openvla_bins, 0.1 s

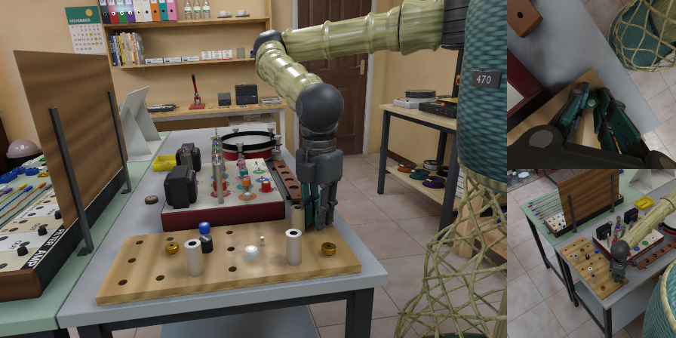R 137 100 661, 6 94 34, 68 21 -71, 19. Base. Camera 361, -6 -94 -33

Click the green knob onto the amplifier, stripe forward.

127 121 126 128 128 128 26 128 128 128
